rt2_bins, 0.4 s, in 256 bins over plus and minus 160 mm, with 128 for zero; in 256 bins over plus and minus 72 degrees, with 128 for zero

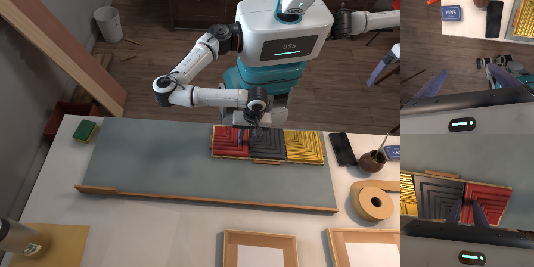R 375 -188 59, 1 0 -100, -25 -97 0, 32. L 291 365 212, 0 0 -100, 0 -100 0, 128. Base. Camera 871 -448 975, -52 8 -85, 16 99 -1

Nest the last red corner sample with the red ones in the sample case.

0 128 128 168 128 128 128 191 128 128 128 128 128 128 0 128 128 128
